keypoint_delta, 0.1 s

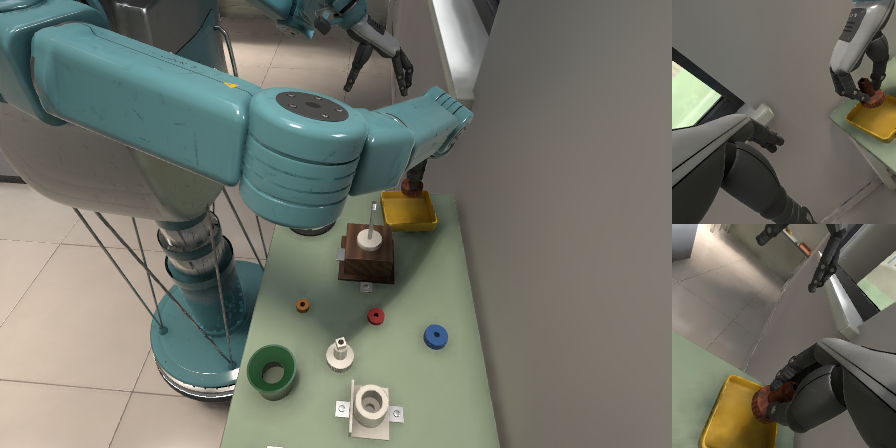R 160 484 561, -1 100 0, 29 0 96, 11, tips 15 34 124, 24 60 125, 6 60 125. L 92 402 750, 0 100 0, -100 0 7, 96, tips 15 12 123, 21 -106 124, 4 -106 125. Base. Camera 1387, 2 74 67, 100 -2 0

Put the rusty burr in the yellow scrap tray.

R500527501504500510498500490t502515495i498493498m500493497 L500500500 B500500500
